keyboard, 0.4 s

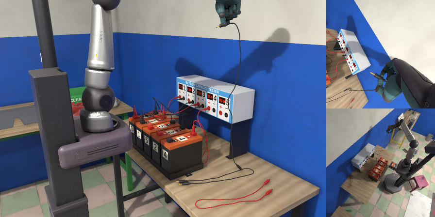R 233 29 1019, 20 98 8, 46 -16 87, 0, tips 18 36 105, 19 56 107, 6 45 63, -10 42 56, -22 42 51. Base. Camera 1502, -1 32 95, 100 2 0

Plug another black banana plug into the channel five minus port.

> d21 r24 w28 i1 e2
